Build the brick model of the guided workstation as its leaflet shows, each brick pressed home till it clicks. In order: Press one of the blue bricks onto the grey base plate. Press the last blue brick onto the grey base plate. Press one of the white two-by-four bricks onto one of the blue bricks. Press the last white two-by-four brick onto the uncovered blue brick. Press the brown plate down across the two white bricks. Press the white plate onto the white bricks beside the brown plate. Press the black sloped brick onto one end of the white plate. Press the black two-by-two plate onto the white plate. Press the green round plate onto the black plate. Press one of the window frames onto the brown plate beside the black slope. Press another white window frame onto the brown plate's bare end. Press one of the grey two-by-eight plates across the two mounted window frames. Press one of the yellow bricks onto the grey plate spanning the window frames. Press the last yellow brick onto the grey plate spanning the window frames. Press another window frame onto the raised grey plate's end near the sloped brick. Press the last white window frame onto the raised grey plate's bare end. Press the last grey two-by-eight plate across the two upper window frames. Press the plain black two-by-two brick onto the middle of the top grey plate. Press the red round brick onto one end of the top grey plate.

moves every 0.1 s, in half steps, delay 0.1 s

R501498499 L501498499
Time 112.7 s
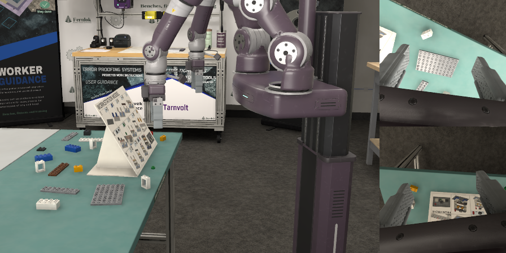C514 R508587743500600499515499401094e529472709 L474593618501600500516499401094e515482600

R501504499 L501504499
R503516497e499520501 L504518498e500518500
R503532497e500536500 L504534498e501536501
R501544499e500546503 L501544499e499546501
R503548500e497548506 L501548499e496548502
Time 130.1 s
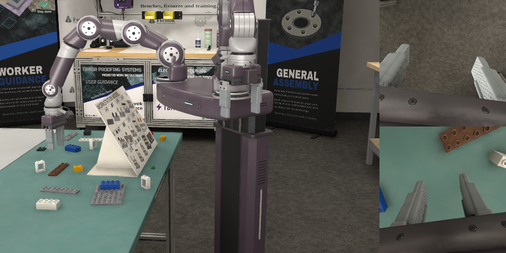C514 R370635698500600499461499408048e408519699 L535572560500600500584500555094e535469614

R521500635503514500500
R521502629503514500500
R518508617503512500500
R514520583
R509528546503504500500
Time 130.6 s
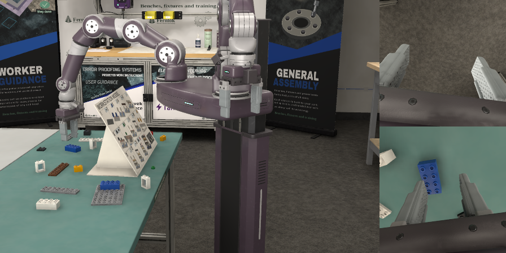C514 R375637731500600499451499413048e409519722 L535572561500600500584500555094e535469614

R505520521
hold
R501498501
hold
hold
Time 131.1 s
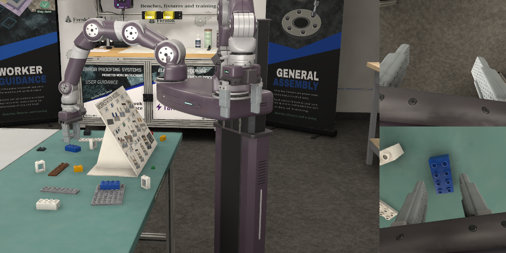C514 R376640735500600500449500414048e409522726 L535572560500600500584500555094e535469614

R503512500
R504528501499502501500
R504536501
R503536500
R500524500
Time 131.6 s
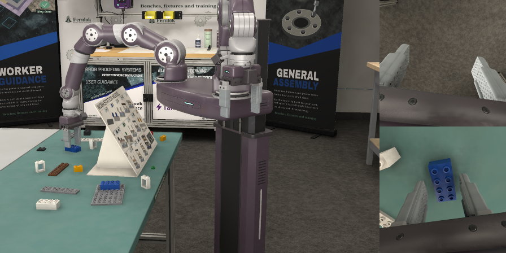C514 R376646735500600500449500414048e408527727 L535572561500600500584500555094e535469614

R500512500
hold
hold
R503498500
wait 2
R501498499500500500460
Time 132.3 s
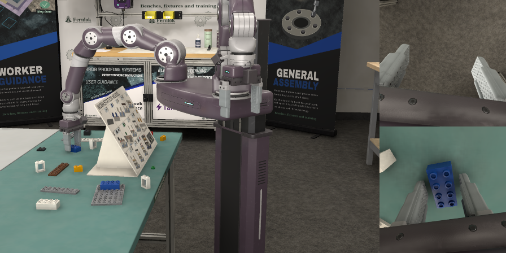C514 R376649735500600500449500414048e408530727 L535572560500600500584500555094e535469614

R501498499500500500460
R503498500500500500460
R501498501500500500490
R501492499500500500490
R501466493500498500490
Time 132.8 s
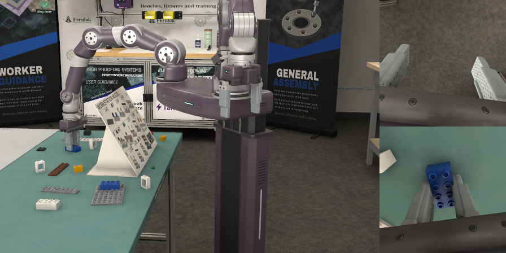C514 R376649735500600500449500414030e408530727 L535572560500600500584500555094e535469614

R503442479
R506440440500496500500
R509454400500492500500
R511474378500488497500
R509490368499486499500
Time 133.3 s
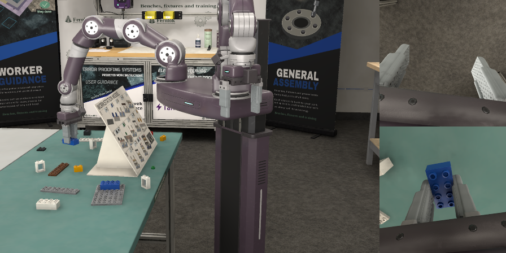C514 R377638723499600500452500412030e409519718 L535572561500600500584500555094e535469614

R509498365497486500500
R509500368497486500500
R511500369499484499500
R512500368497484500500
R519498369497484500500
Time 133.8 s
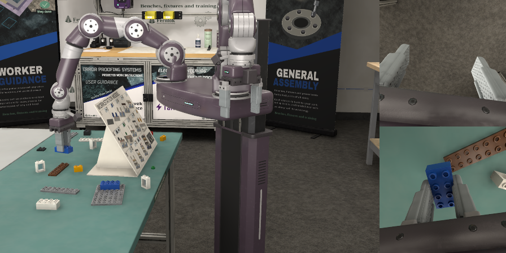C514 R379637688500600501464501407030e410518693 L535572560500600500584500555094e535469614

R525498369497482500500
R539500373497482500500
R552500380497484500500
R568498386497484500500
R578498393499482499500
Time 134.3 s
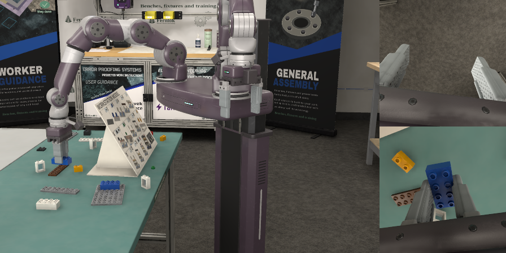C514 R387637654500600501479501402030e418519671 L535572560500600500584500555094e535469614

R587498398499482499500e550496427 Le500502500
R592500405499484499500
R593500409499486499500
R595500408499486499500
R593500406499486499500
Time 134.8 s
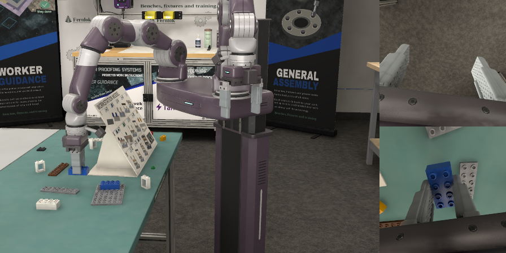C514 R410637626500600501494501400030e433519652 L535572560500600500584500555094e535470614

R592502408499486499500
R587508416497488500500
R573514428497490500500
R550528451
R527536476499498499500
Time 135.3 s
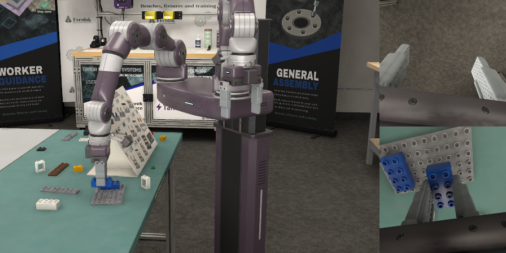C514 R432638603499600501506501400030e450524639 L535572560500600500584500555094e535470614

R511526491
R503510500499498499500
hold
hold
hold
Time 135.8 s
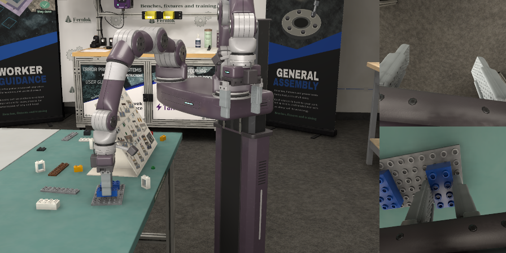C514 R436644600500600500507500400030e452529637 L535572560500600500584500555094e535470614

hold
hold
R499498501
hold
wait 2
R500506503 Le499510507
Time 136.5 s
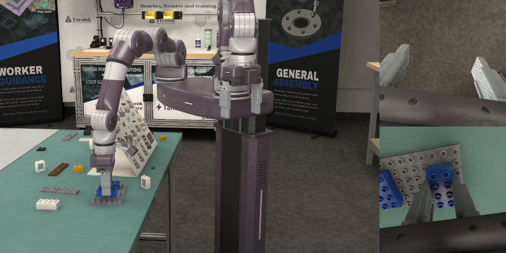C514 R436644600500600500507500400030e452529637 L535572560500600500584500555094e535470614

R500510503
R500510503
R501506501
R502508504
R500504503
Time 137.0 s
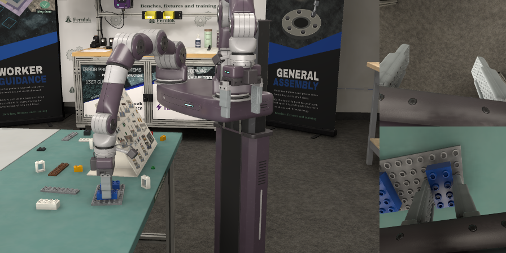C514 R436647600500600500507500400030e451532636 L535572560500600500584500555094e535471615

hold
R500500503
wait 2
R500508503
R500514503
R500520503
R500526503
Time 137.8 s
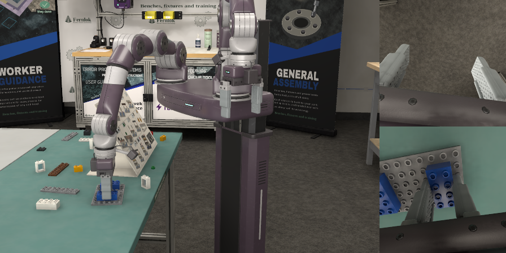C514 R436647600500600500507500400030e451533636 L536572560500600500584500555094e535471615

R500526503500500500500
R500518503
R500510503
R500502503
R500500503
